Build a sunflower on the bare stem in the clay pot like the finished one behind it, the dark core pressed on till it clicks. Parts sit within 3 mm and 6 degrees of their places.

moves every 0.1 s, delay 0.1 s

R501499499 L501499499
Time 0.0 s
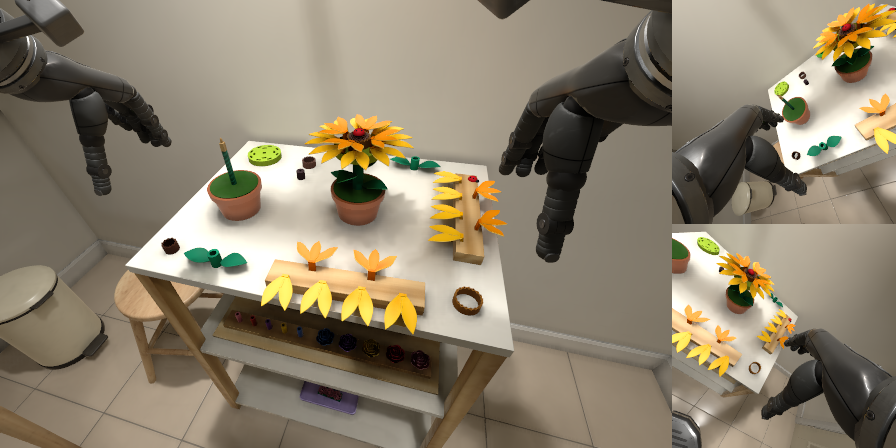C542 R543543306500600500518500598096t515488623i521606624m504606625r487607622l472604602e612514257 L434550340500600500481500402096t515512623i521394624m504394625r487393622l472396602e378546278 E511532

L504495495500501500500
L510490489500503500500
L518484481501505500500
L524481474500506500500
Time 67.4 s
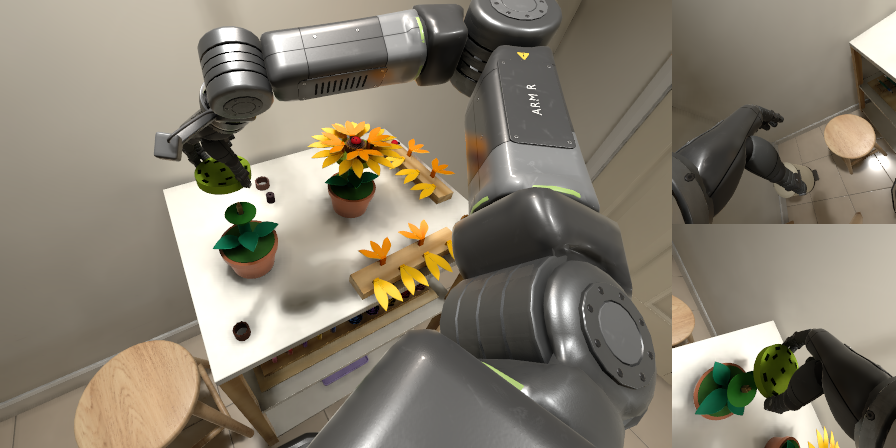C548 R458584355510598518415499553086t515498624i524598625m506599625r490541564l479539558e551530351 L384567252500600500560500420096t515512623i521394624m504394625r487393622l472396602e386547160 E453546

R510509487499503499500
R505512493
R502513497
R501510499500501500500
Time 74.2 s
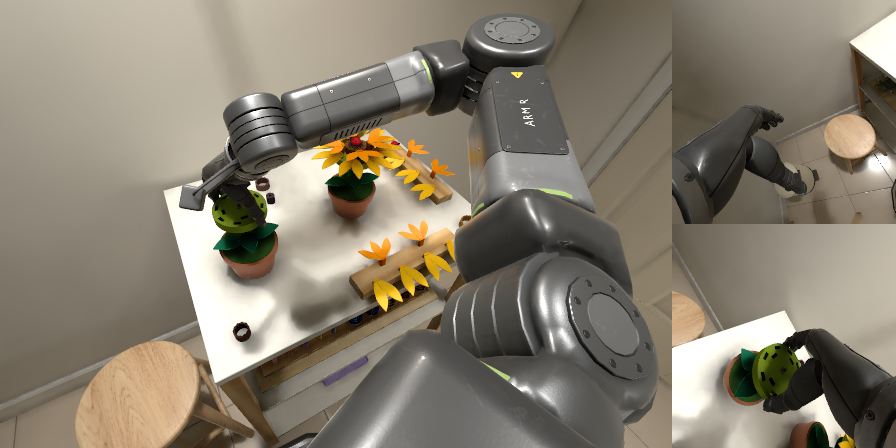C548 R463599349509599512419500558087t515496624i524599625m506598625r490541559l479541553e554537352 L384567252500600500560500420096t515512623i521394624m504394625r487393622l472396602e386548159 E453546

R501499499500495500500
R501499500500494500500
R501499500500494500500
hold
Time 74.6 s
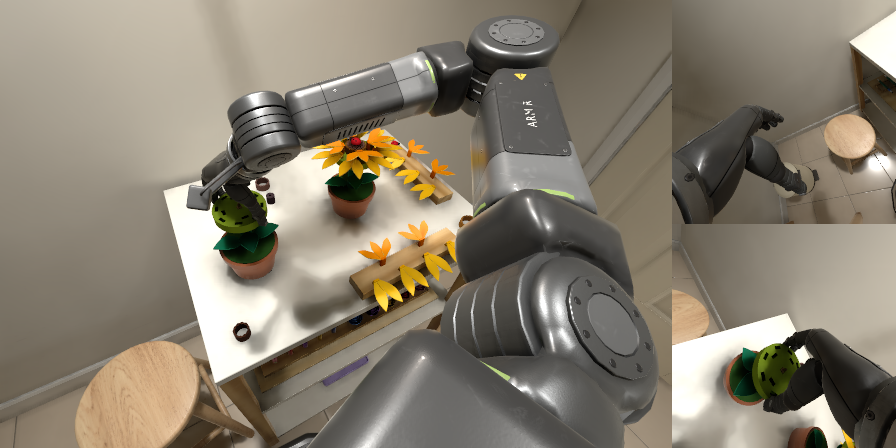C548 R463599348508599513415500553087t515496624i524599625m506599625r490541559l479541553e555538351 L384567252500600500560500420096t515512623i521394624m504394625r487393622l472396602e386548159 E453546

hold
hold
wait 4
R501499500500501500500e498495499
R501499500500502500500t499505501i500496501e499497500
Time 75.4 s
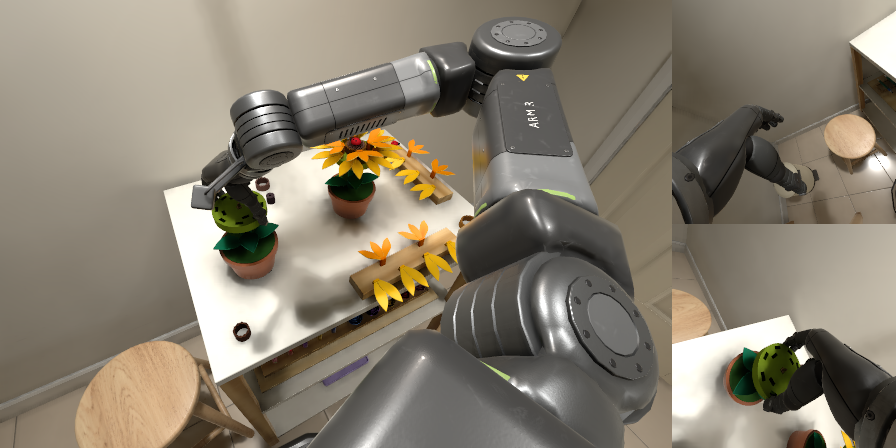C548 R463599348508599513414500551087t516496624i524599625m506599625r490541559l479541553e556538351 L384567252500600500560500420096t515512623i521394624m504394625r487393622l472396602e386548159 E453546

Rt500502500i500499500m500499500e500498500
Rt500499500i500501500m500501500
Rt500499500i500501500m500502500
Rt500498500i500502500m500502500
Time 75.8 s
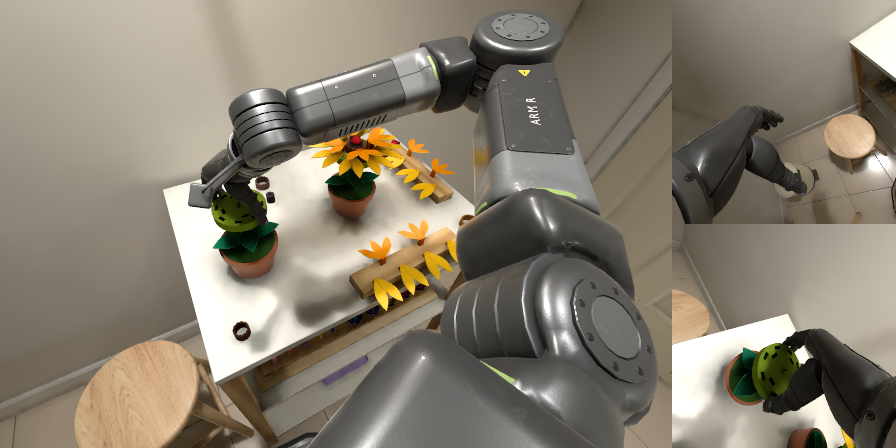C548 R463598348508599513415500553090t516495624i524600625m506600625r490541559l479541553e555536351 L384567252500600500560500420096t515512623i521394624m504394625r487393622l472396602e386547160 E453546

Rt500498500i500502500m500503500
Rt500494499i499504499m500505500r500500501l500500501
Rt500494499i499504499m500505500r500500502
Rl500499502
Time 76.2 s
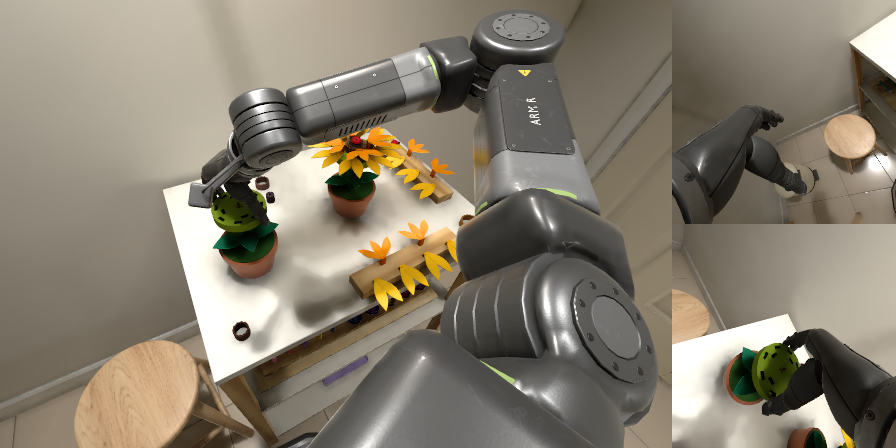C548 R463598348508599513415500553096t516491623i524604624m506604625r490541560l479541554e555536351 L384567252500600500560500420096t515512623i521394624m504394625r487393622l472396602e386547160 E453546

Ri500501500r500500502
Rr500500502l500500502
Rl500500502
Rr500500502
R500495499l500500502
R500491499r499500502
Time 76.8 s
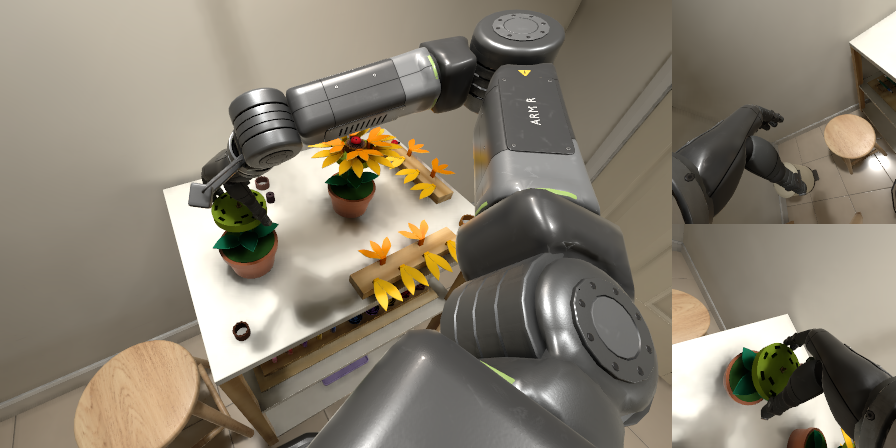C548 R463598348508599513415500553096t516488623i523606624m506606625r490541563l478540557e555536351 L384567252500600500560500420096t515512623i521394624m504394625r487393622l472396602e386547160 E453546

R500486500
R501484502500502500500t499503501i500494501m500497500r500499502l501499501
R502485512499507500500t499508501i500488501m500491500l501499501
R502487524498513500500t500512501i500486500m500487500
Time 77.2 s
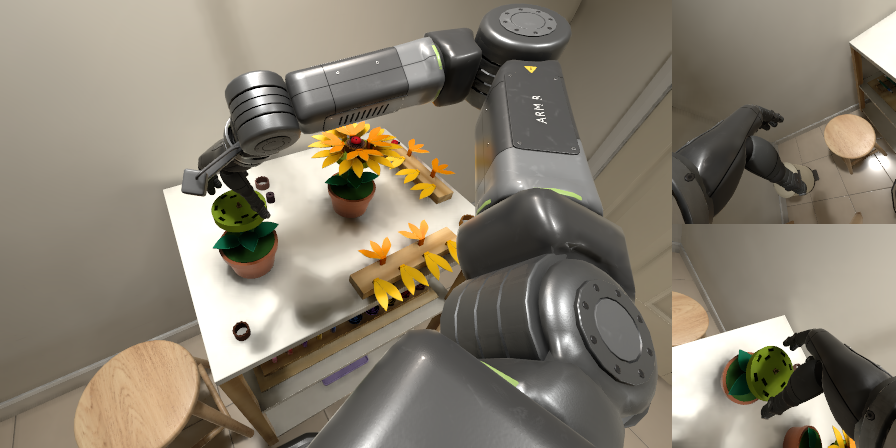C548 R463593349508599512416500554096t515489623i523602625m506604625r490541565l479539559e556535351 L384567252500600500560500420096t515512623i521394624m504394625r487393622l472396602e386547160 E453546

R502491534497517500500t500512500i500488500m500487500
R502496538497519501500t500511500i500488500m500487500
R503501540497520501500t500512500i500487500m500488500
R503504541497521501500t500514500i500488500m500488500e491497501
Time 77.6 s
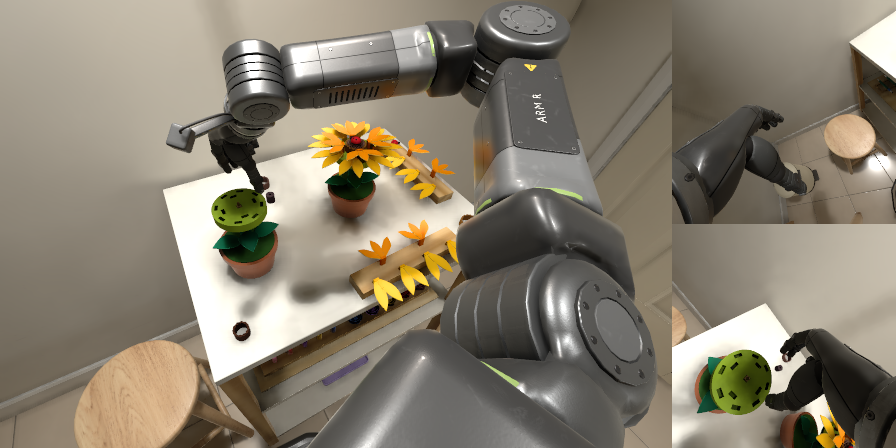C548 R464590362510599506431503573067t515504624i523584625m506587625r490540566l479539559e555534351 L384567252500600500560500420096t515512623i521394624m504394625r487393622l472396602e386547160 E453546

R503508540497520500500t500512500i500488500m500488500e489499502
R503512538498520501500t500511500i500495500m500489500e486503503
R503517535498520501500t500508500i500496500m500495500e488505503
R503520533498520501500t500502500m500496500
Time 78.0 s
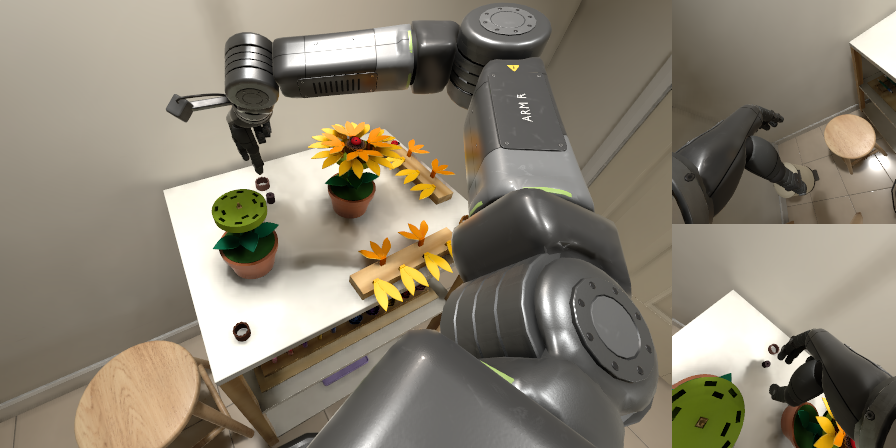C548 R465595378510600498455506589038t515519624i523572625m506573625r490540566l479539559e551535352 L384567252500600500560500420096t515512623i521394624m504394625r487393622l472396602e386548160 E453546

R503524530498520502500t500503500
R502528526498520502500i500498500
R502532522498519502500t500501500i500499500
R502534517498519502500t500502500i500499500m500499500
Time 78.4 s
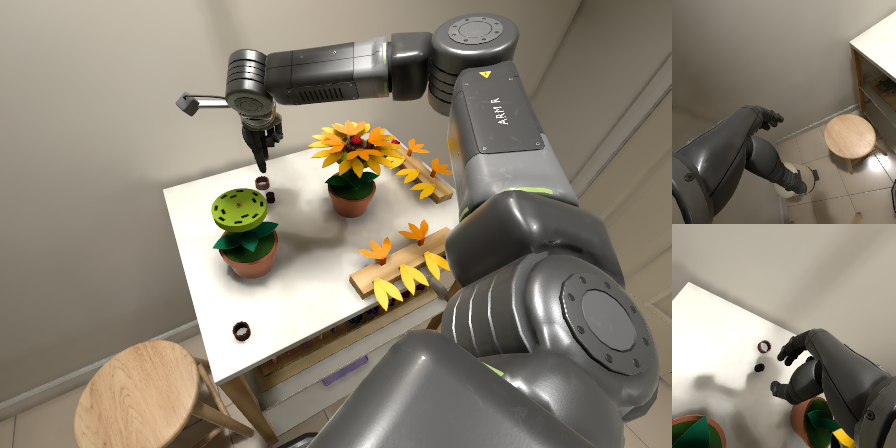C548 R466605390506600492481509598033t515523624i523570625m506570625r490540566l479539559e545538353 L384566252500600500560500420096t515512623i521394624m504394625r487393622l472396602e386547159 E453546

R502534513499519502500t500501500i500501500m501500500
R502534509499519502500e484513501
R502529505499516502500m500501500e484511501
R502524502499513502500
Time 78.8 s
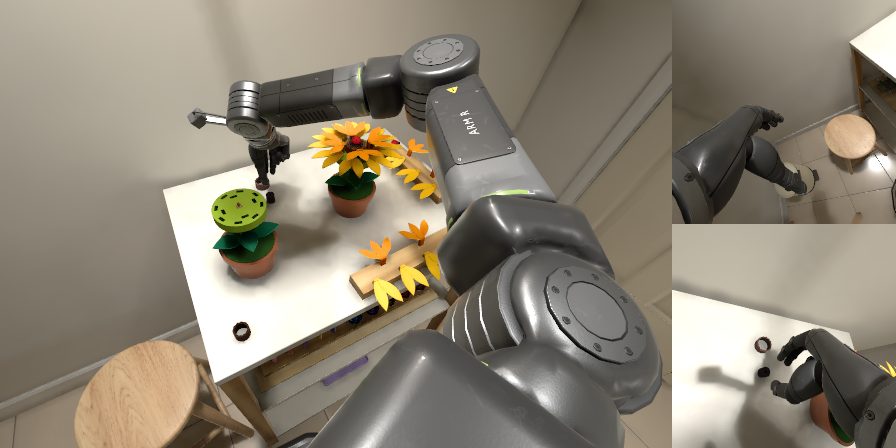C548 R466620395501599489507511599032t515523624i523571625m507570625r490540566l479539559e538545354 L384567252500600500560500420096t515512623i521394624m504394625r487393622l472396602e386548159 E453546

R501518500500510502500
R501512500500507501500
R501506500500504500500
hold
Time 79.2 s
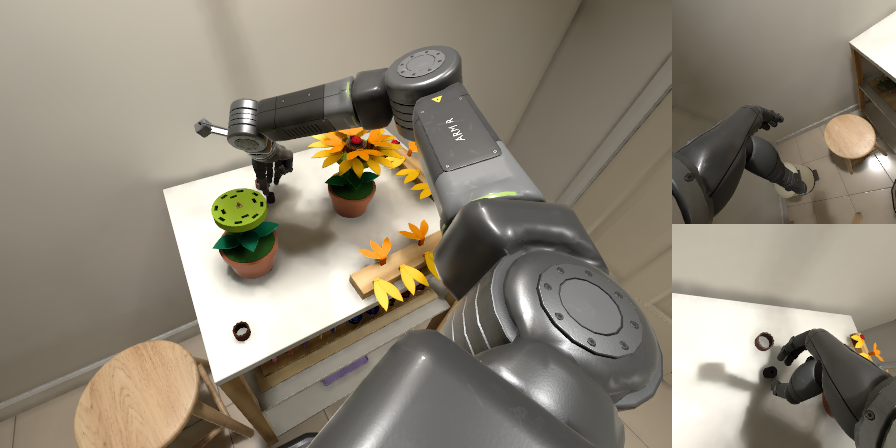C548 R466627395498599488520512597032t515523624i523571625m506571625r490540566l479539559e534548354 L384567252500600500560500420096t515512623i521394624m504394625r487393622l472396602e386547159 E453546

R500499499
hold
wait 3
R500507500
R499515499
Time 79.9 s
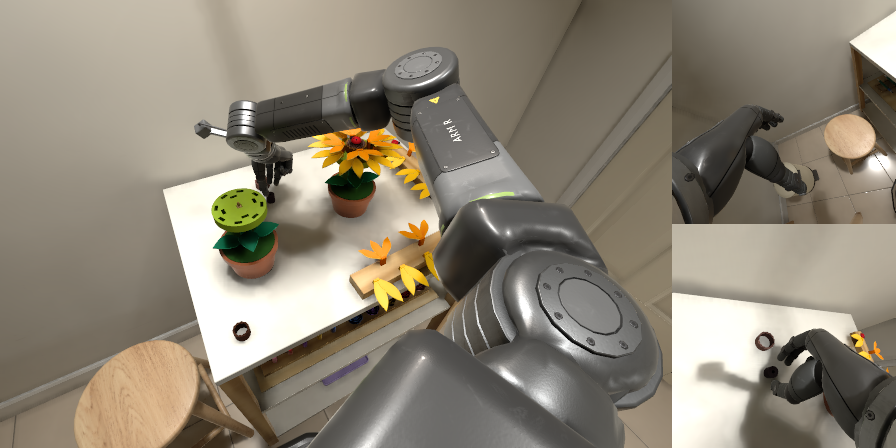C548 R466627395498599488520512597032t515523624i523571625m506571625r490540566l479539559e533549354 L384567252500600500560500420096t515512623i521394624m504394625r487393622l472396602e386547159 E453546

R499519499
R499516499500500501500
R501509499
R501502500
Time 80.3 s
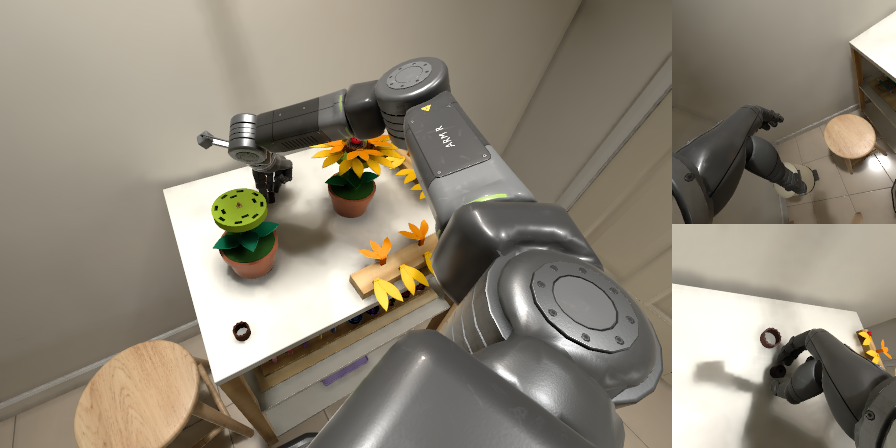C548 R465634395498599488520512597032t515523624i523571625m506571625r490540566l479539559e532552354 L384567252500600500560500420096t515512623i521394624m504394625r487393622l472396602e386547159 E453546

hold
Rt500503500i500498500m500498500
Rt500508500i500492500m500492500
R500500499t500503500i500496500m500497500
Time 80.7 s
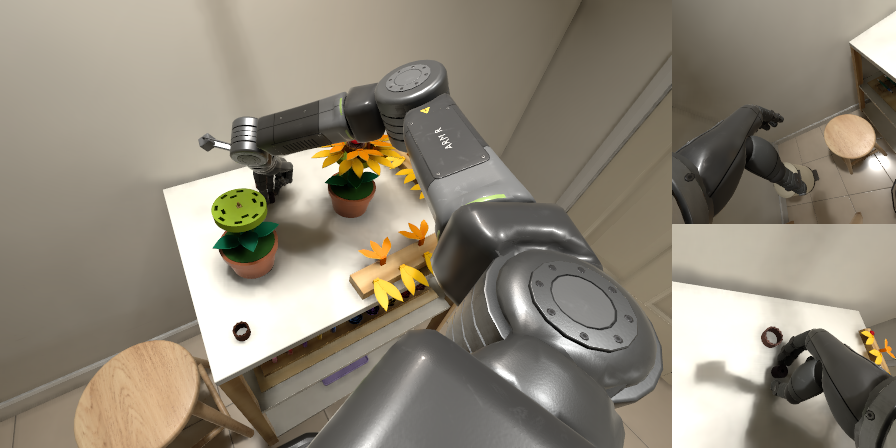C548 R465635396497599488520512597031t515524624i523570625m506570625r490540566l479539559e532553354 L384567252500600500560500420096t515512623i521394624m504394625r487393622l472396602e386547159 E453546

Rt500506499m500498500r500500499l500500499
Rt500501500i500498500m500498500r500500501l500500501
Rt500504500i500495500m500495500r500500501l500500501
hold
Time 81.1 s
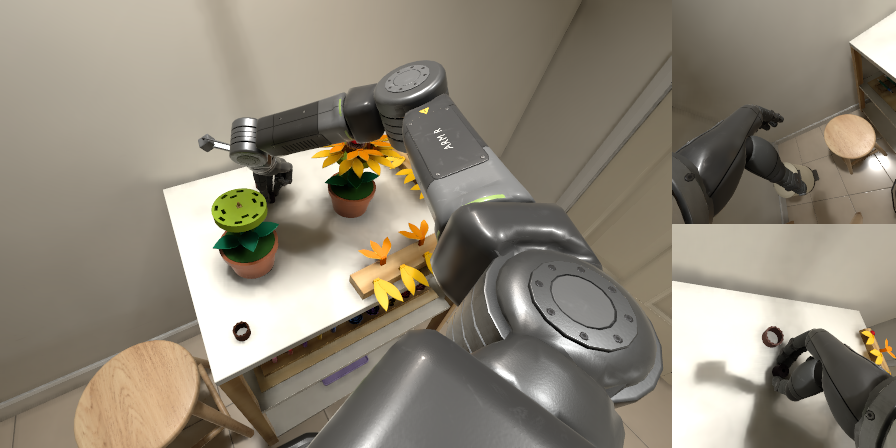C548 R465635395497599488520512597020t515530624i523566625m506566625r490540566l479539559e531553354 L384567252500600500560500420096t515512623i521394624m504394625r487393622l472396602e386547159 E453546

Rt500501500i500499500m500499500
Rt500506498i500498499m500498499r500500498l500500498
Rt501511497i499496499m500496498r500500497l501500497
Rt501512496i499495498m500495497r500500497
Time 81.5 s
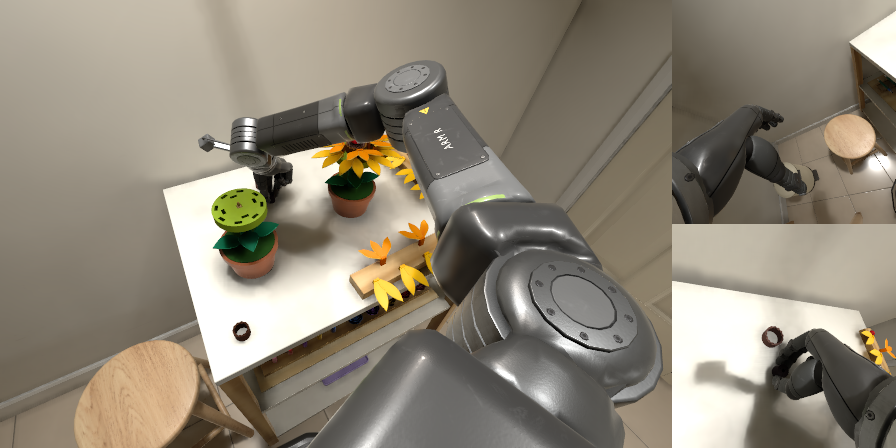C548 R465635395497599488520512597016t515532624i524562625m506563625r490540566l479539560e531553354 L384567252500600500560500420096t515512623i521394624m504394625r487393622l472396602e386547159 E453546

Ri499494498m500494498r500500497l501501497
Ri499494498r500500497
Rm500494498r500500497l500500498
Rt500508498r500500497l500500498
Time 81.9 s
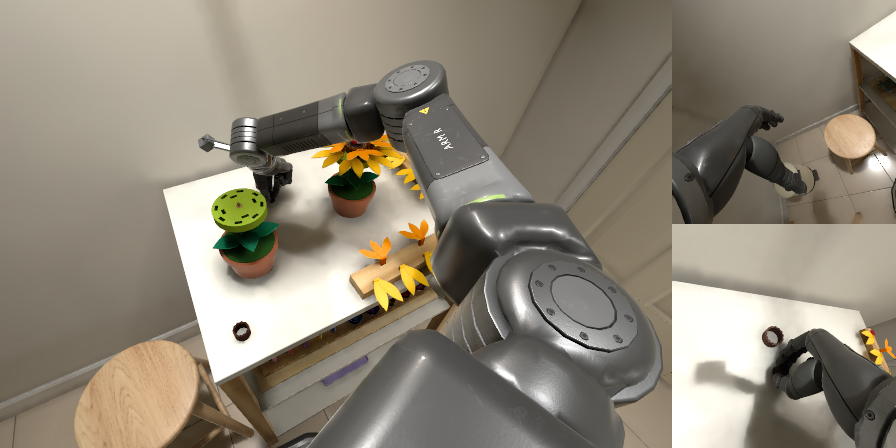C548 R465635395497599488520512597011t516535623i523561625m506562625r490540562l479540556e531553354 L384567252500600500560500420096t515512623i521394624m504394625r487393622l472396602e386547159 E453546

Rr500500497l500500498
hold
Rt500509498r500501498l500501498
hold
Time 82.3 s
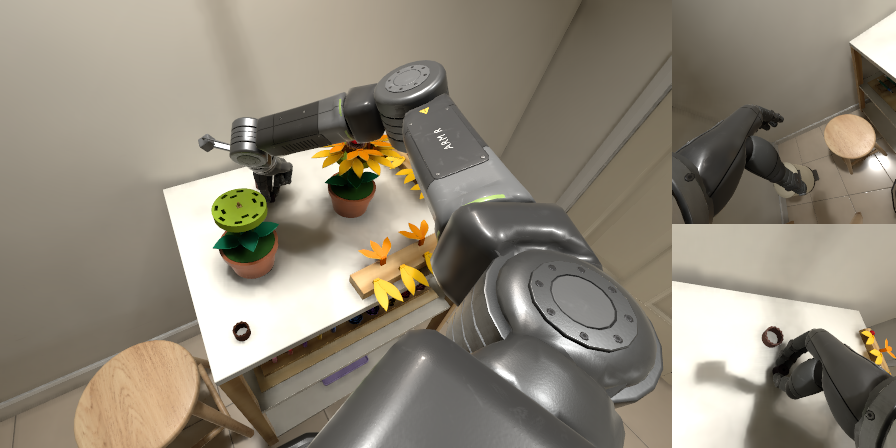C548 R465635395497599488520512597011t516535623i523560625m506561625r491540559l479540554e531553354 L384567252500600500560500420096t515512623i521394624m504394625r487393622l472396602e386547159 E453546

hold
R501498499t499509497i500495499m499494498r499501498l500501499
hold
hold
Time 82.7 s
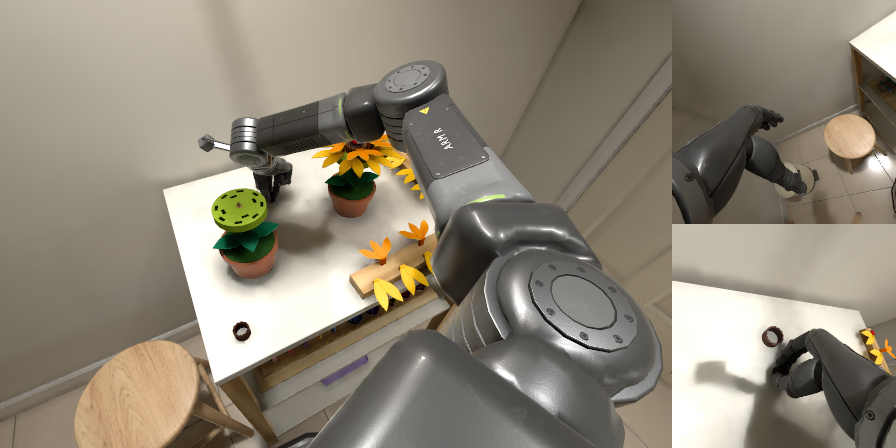C548 R465635395497599488520512597010t516536624i523560625m506561625r490541557l478541552e531553354 L384567252500600500560500420096t515512623i521394624m504394625r487393622l472396602e386547159 E453546

Rr500502499
Rt500507498i499497499
Rt500506498
R501496499t500505498i499498499m501495498
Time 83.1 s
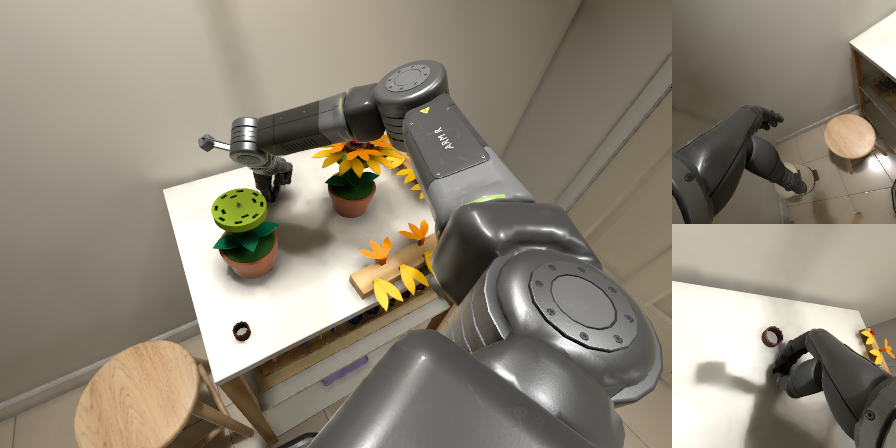C548 R465635395497599488520512597009t515536624i524559625m505561625r490543556l478542551e532553354 L384567252500600500560500420096t515512623i521394624m504394625r487393622l472396602e386547159 E453546

R501491499
R501481499e504488500
R500471497t500508498i500497499
R500460492t500510497m499494497
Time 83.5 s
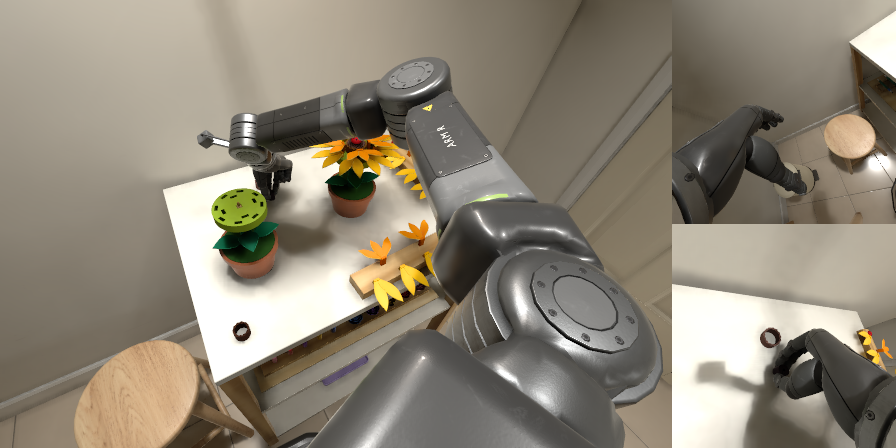C548 R465632395497599488520512597010t515535623i523559624m507560625r490543556l478542551e532551354 L384567252500600500560500420096t515512623i521394624m504394625r487393622l472396602e386547159 E453546

R500451486i499496499
R500447478e512475498
R499448472m500494498
R498452466
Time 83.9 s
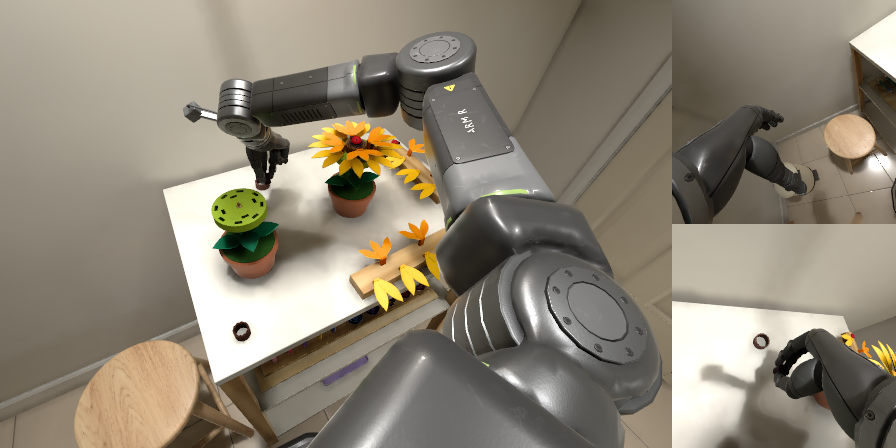C548 R465614390497599488520512597009t515535623i523559625m506560624r490543556l478542551e537543354 L384567252500600500560500420096t515512623i521394624m504394625r487393622l472396602e386547159 E453546

R498456461
R498459458
R499463455t500508498i500497499e499479495
R498469453
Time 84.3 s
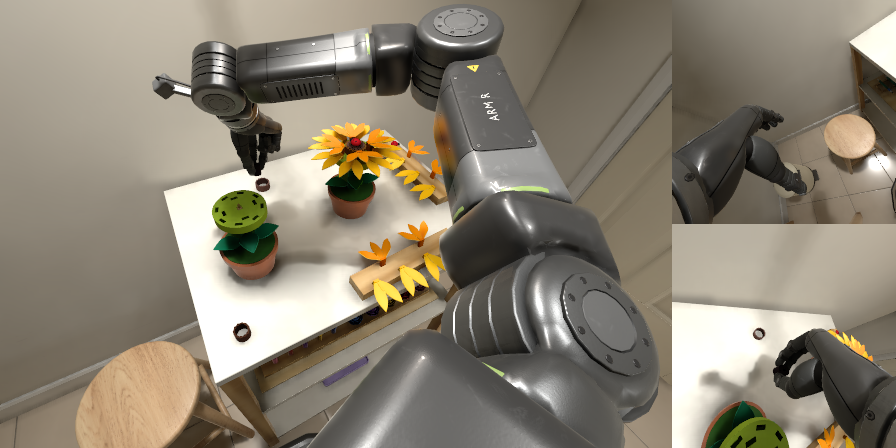C548 R464596375497599488520512597009t515536623i523559625m506560625r490543556l478542551e539535353 L384568252500600500560500420096t515512623i521394624m504394625r487393622l472396602e386548159 E453546

R498475453
R498482458t499507498m500495498
R499492465t499506498i499498499m500496498
R499500475t499505498
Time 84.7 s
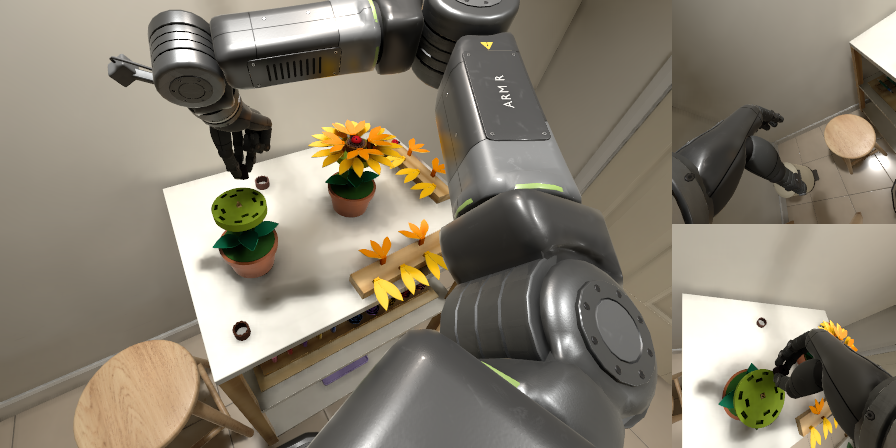C548 R463585357497599489520512597009t515535624i524559625m506560625r490543556l478542551e538528351 L384566252500600500560500420096t515512623i521394624m504394625r487393622l472396602e386547160 E453546

R500506482i499499500
R500509489
R500509494t500508498i500497500m500495498
R500507498t500509498i500496499
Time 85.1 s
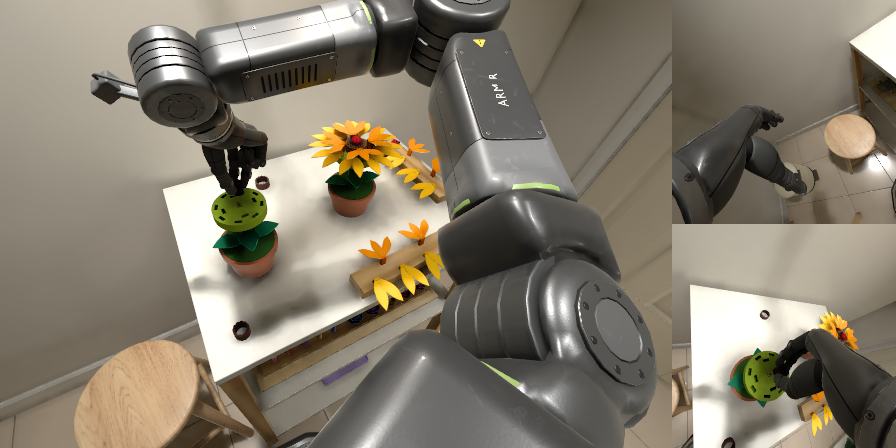C548 R463587349497599488520512597010t515535623i523560625m506560625r490543556l478542551e535528351 L384566252500600500560500420096t515512623i521394624m504394625r487393622l472396602e386547160 E453546

hold
Ri499497499
Rt500508498i499498499m500495498
Rt500506498m500496498
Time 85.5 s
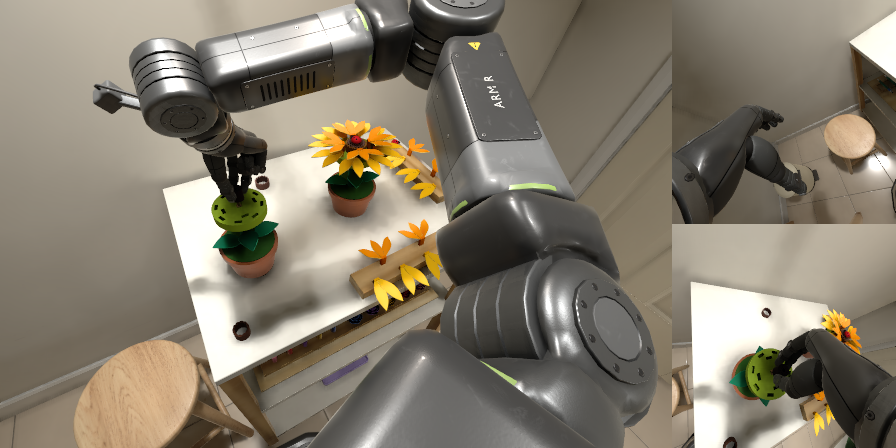C548 R463589348497599488520512597011t515534624i524559625m506561625r490543556l478542551e535528351 L384566252500600500560500420096t515512623i521394624m504394625r487393622l472396602e386547160 E453546

Rt500505498i499499499r500500501
Rr500499501
Rt500507498i499498499m500495498l500500501
Rt501511497i499496499m500493497
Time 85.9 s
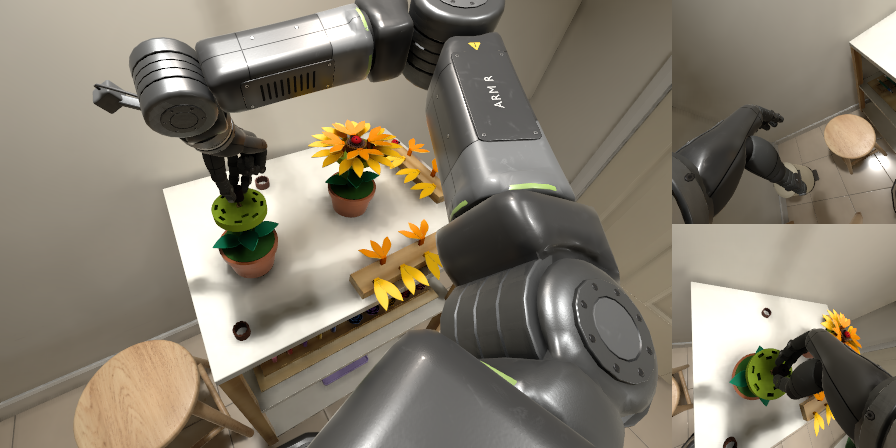C548 R463589348497599488520512597013t515533624i523560625m506562625r490543556l478542551e535528351 L384566252500600500560500420096t515512623i521394624m504394625r487393622l472396602e386547160 E453546

Rt501512497i499495499r500501500l501500500
Rr500501499l500500499
Rm500492497
R501501499503500501500m500493497
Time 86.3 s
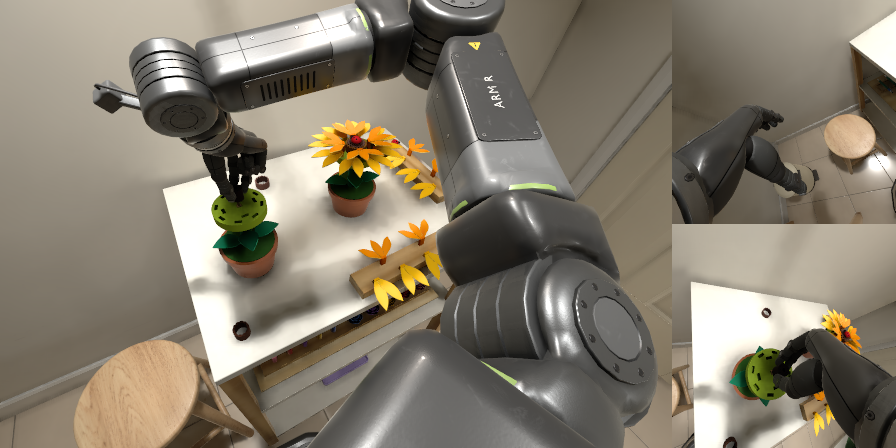C548 R463589348497599488520512597012t515534624i523560625m506562625r490543556l478542551e535528351 L384566252500600500560500420096t515512623i521394624m504394625r487393622l472396602e386547160 E453546

R500504499505500501500t500510497
R500505498504500501500t500509497m500494497
R500504499i499496499m500494498
Rt500508498
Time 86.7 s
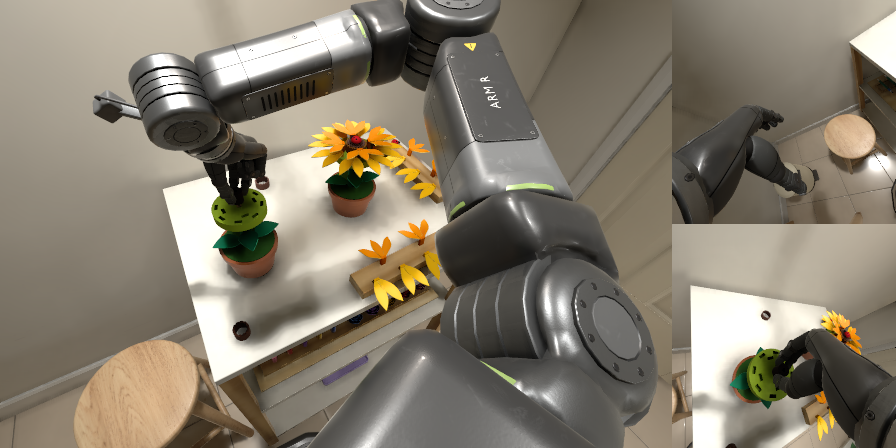C548 R462590348496600493520508598012t515534624i523560625m506562625r490543556l478542551e534529351 L384566252500600500560500420096t515512623i521394624m504394625r487393622l472396602e386547160 E453546

hold
Rm500493497
Rm501494498
R501499500i500497499
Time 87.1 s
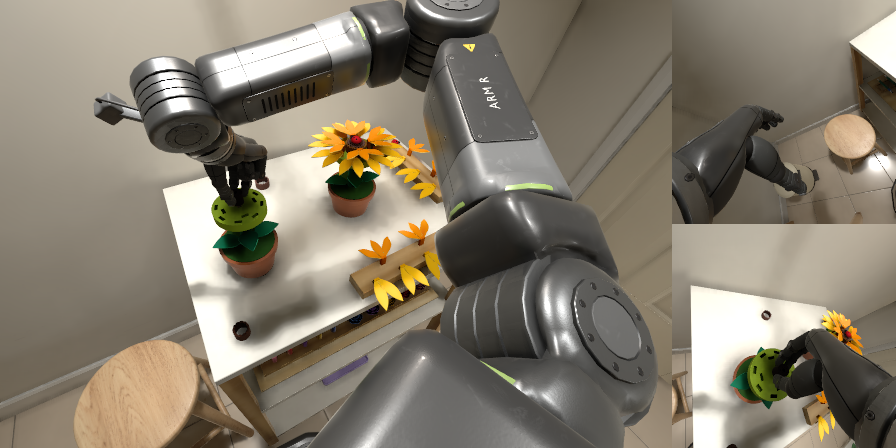C548 R462591348496600493520508598013t515533624i523560625m506562625r490543556l478542551e534529351 L384566252500600500560500420096t515512623i521394624m504394625r487393622l472396602e386547160 E453546

Rt500507498m500495498
Ri499498499l501500500
R501499501t500506498r500500501
Rl501500501
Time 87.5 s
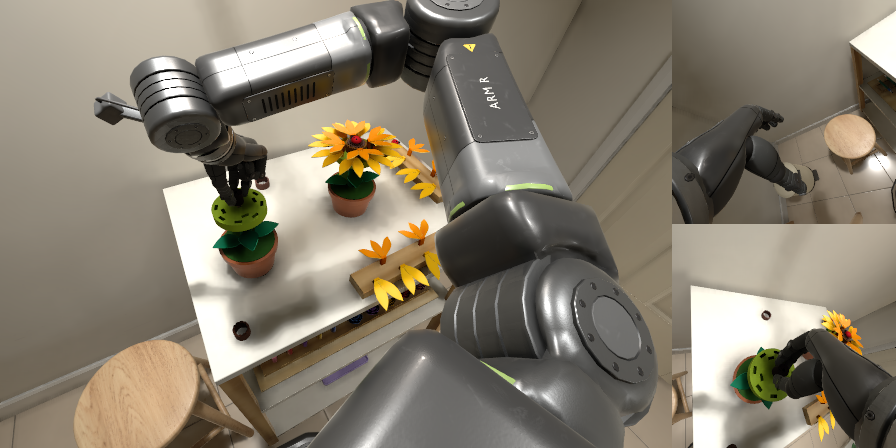C548 R462591348496600493520508598013t515533624i524560625m506562626r490543556l478542551e534529351 L384566252500600500560500420096t515512623i521394624m504394625r487393622l472396602e386547160 E453546

hold
Rt500509497i499496499m500494497
Rt500511497m500493497
Ri499495499r499500499l500500499
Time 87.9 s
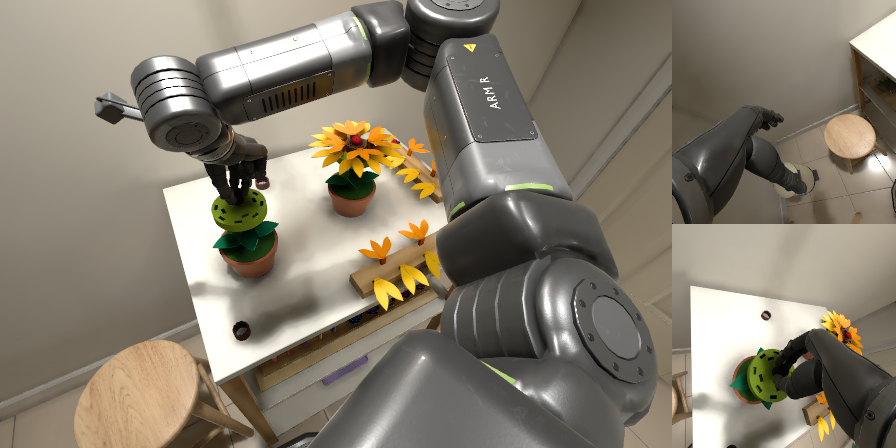C548 R462591349496600493520508598013t515533624i523560625m506562625r490543557l478542552e534529351 L384566252500600500560500420096t515512623i521394624m504394625r487393622l472396602e386547160 E453546

R501501500t500512497m500492497
R501503500t500511497
R501504499t500510497m500493497
R501504499t500509497i499496498m501494497
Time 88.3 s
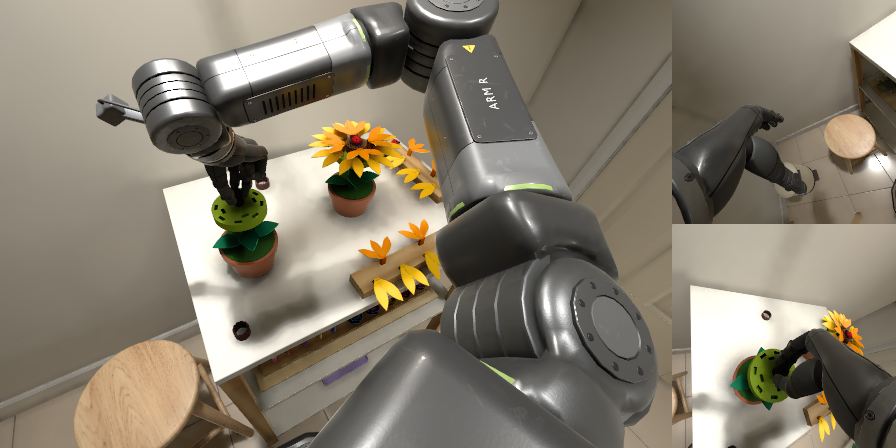C548 R462592349496600493520508598012t515534624i523560625m506562625r489543556l478542551e534529351 L384566252500600500560500420096t515512623i521394624m504394625r487393622l472396602e386547160 E453546

R501504500t500507498i500497499e498498499
Rm501495498
R501499500t500509498e499502500
Rt500510497i499497499m500494497
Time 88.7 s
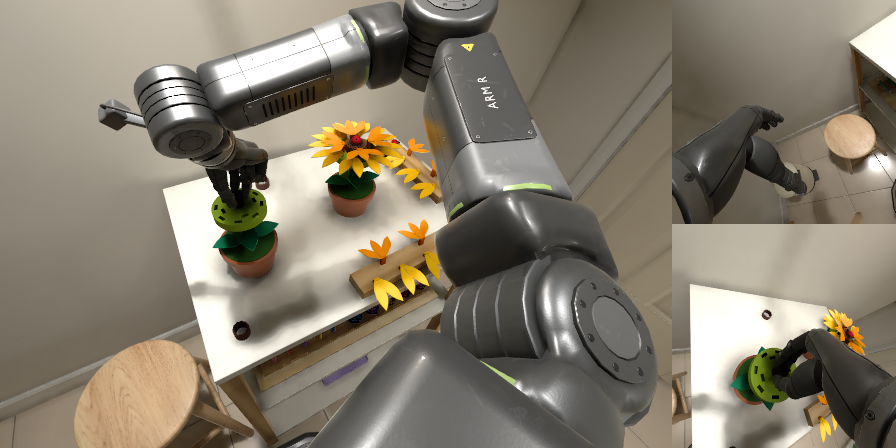C548 R462593349496600493520508598013t515533624i524560625m507562625r489543556l478542551e533529351 L384566252500600500560500420096t515512623i521394624m504394625r487393622l472396602e386547160 E453546

hold
hold
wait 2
Rt500507498i499498499m500495498
Rt500502500i500499500m500499500
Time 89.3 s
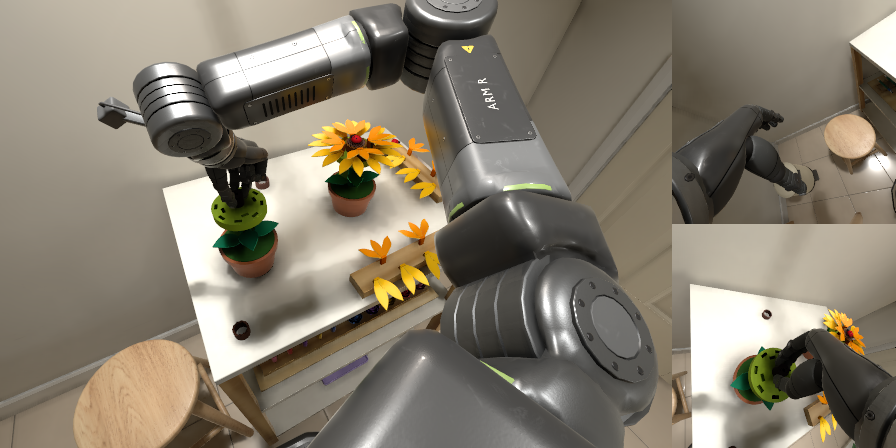C548 R463592349496600493520508598013t515533624i524560625m507562625r489543556l478542551e533530351 L385566252500600500560500420096t515512623i521394624m504394625r487393622l472396602e386547160 E453546

Rt500499500i500501500m500501500
Rt500499500i500501500m500502500
Rt500498500i500502500m500502500
Rt500498500i500503500m500503500
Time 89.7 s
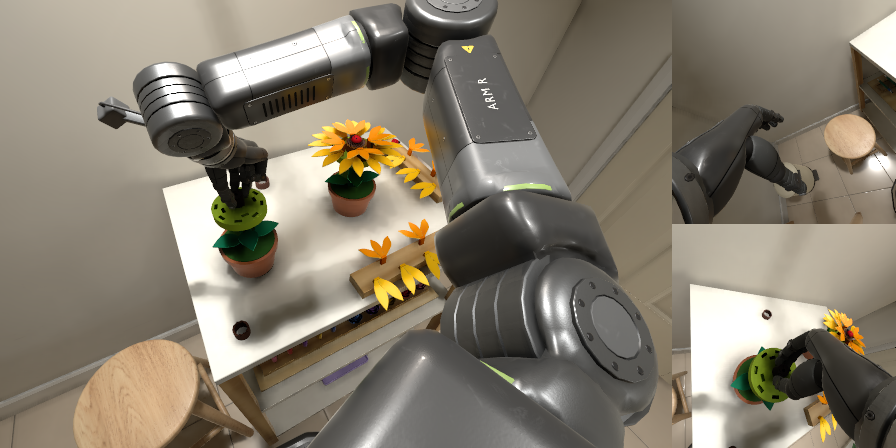C548 R463592349496600493520508598016t515531624i524561625m507564625r489543556l478542551e534530351 L385566252500600500560500420096t515512623i521394624m504394625r487393622l472396602e386547160 E453546

Rt500494500i500507500m500506500r500499502l500499501
Rt500495500m500504500r501497503l501498503
Rm500502500r500498506l501498505
Rr500500504l501499503
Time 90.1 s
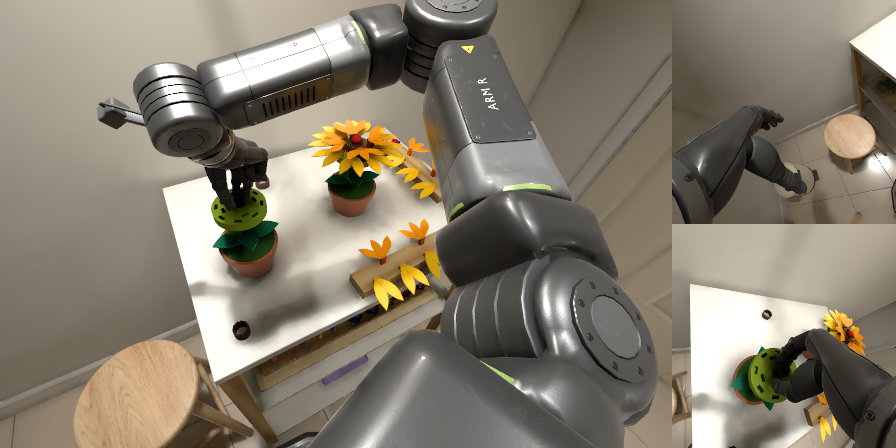C548 R463592349496600493520508598027t515526625i524568625m507569625r490541559l478540553e534530351 L385566252500600500560500420096t515512623i521394624m504394625r487393622l472396602e386547160 E453546

R501498499r500500503
R502493499r500500502l500500502
R502488500r500500502
R501484500r500500502
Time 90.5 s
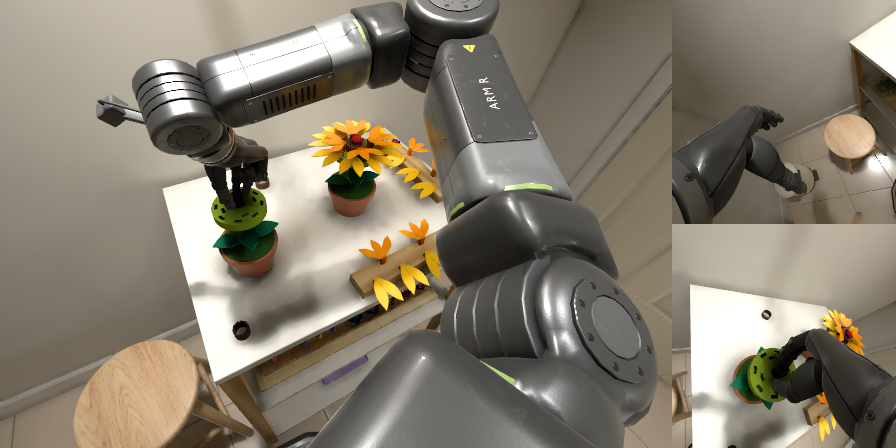C548 R463591348496600493520508598028t514525624i524568625m507569625r490541563l478539556e534529351 L385566252500600500560500420096t515512623i521394624m504394625r487393622l472396602e386547160 E453546

R500483500501500500500r500500502l500500502
R500488499r500500502
hold
R501499500l501500501
